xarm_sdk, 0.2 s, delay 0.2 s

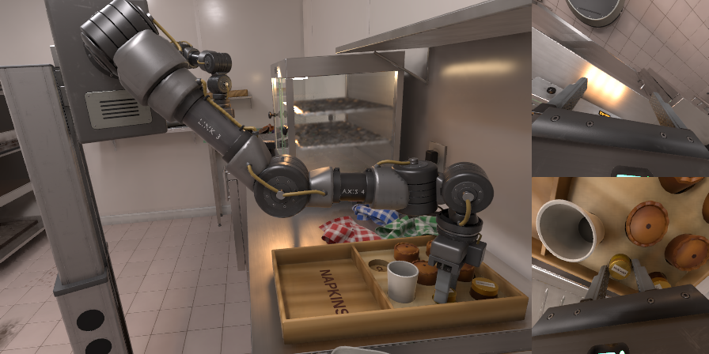R 534 -578 46, -3 4 -100, 94 35 -1, 42. L 416 324 225, 0 0 -100, 0 100 0, 110. Base. Camera 32 -913 456, 39 87 -30, 90 -43 -7
right.set_servo_cartesian([534.3, -578.3, 46.4, -179.5, -2.9, 110.4])
right.set_gripper_position(322)
left.set_servo_cartesian([416.5, 324.4, 224.6, 180.0, 0.0, -179.9])
left.set_gripper_position(850)
base.move(0.0, 0.0, 0.0)

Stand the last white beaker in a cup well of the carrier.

right.set_servo_cartesian([533.7, -578.3, 73.4, -179.5, -2.9, 110.4])
left.set_servo_cartesian([416.5, 324.7, 224.5, 180.0, 0.0, -179.9])
